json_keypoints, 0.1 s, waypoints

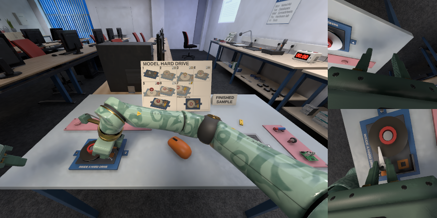R 499 132 50, 11 40 -91, 97 -26 0, 17. L 478 361 124, 40 14 -91, 1 99 15, 48. Base. Camera 223 -22 428, 77 -20 -61, -26 -97 0
{"right": {"points": [485.9, 83.8, 159.3, 480.8, 137.2, 50.3, 516.6, 127.6, 50.2]}, "left": {"points": [430.2, 345.0, 232.5, 478.2, 395.0, 128.8, 477.4, 327.4, 118.4]}, "base": [0.0, 0.0, 0.000]}

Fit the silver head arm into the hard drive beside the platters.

{"right": {"points": [486.0, 83.0, 150.0, 483.0, 135.9, 41.1, 514.8, 127.3, 41.0]}, "left": {"points": [430.5, 345.4, 232.8, 478.3, 395.2, 128.8, 477.6, 327.5, 118.6]}, "base": [-0.3, -0.6, 0.001]}
